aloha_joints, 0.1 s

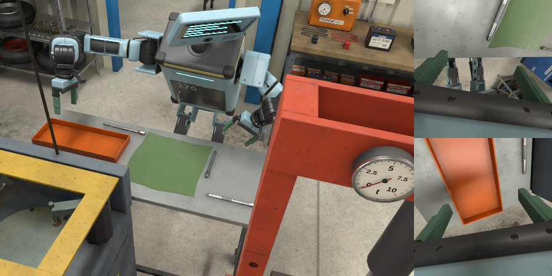R joints 140 76 -88 106 92 -94 -62, 499 -436 174, 26 1 -97, 97 4 26, 110. L joints 61 60 -9 133 108 -98 68, 355 241 106, -5 -55 -83, 15 -83 54, 110. Torso joints 333. Base. Camera 1513 352 1072, -74 -15 -65, -26 96 8
[1.066, 1.049, -0.160, 2.327, 1.877, -1.708, 1.183, 1.00, 2.441, 1.323, -1.536, 1.856, 1.610, -1.643, -1.074, 1.00, 0.333, 0.000, 0.000, 0.000]

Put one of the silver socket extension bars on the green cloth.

[1.204, 1.018, -0.306, 2.320, 1.874, -1.692, 1.213, 1.00, 2.440, 1.324, -1.537, 1.856, 1.610, -1.640, -1.075, 1.00, 0.334, 0.000, 0.000, 0.000]
